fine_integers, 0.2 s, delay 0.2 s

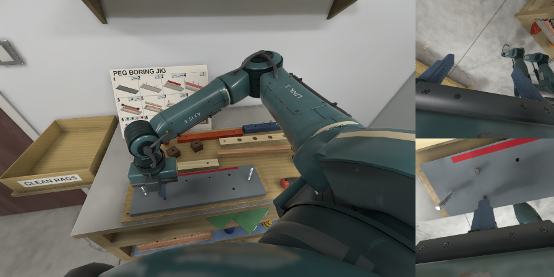R 371 -83 73, 0 0 -100, -45 -89 0, 0. L 270 514 289, 0 0 -100, 0 -100 0, 110. Base. Head -36 42. Camera 96 -49 500, 60 -44 -67, -59 -81 0
37148,-8311,7252,30555,-7261,-30,0,27004,51386,28871,31412,1,16,11000,0,0,0,-6262,7315

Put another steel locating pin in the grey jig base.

36984,-8578,5551,30473,-7253,-169,48,27106,51360,28880,31416,2,-1,11000,-17,-13,-1,-6253,7312
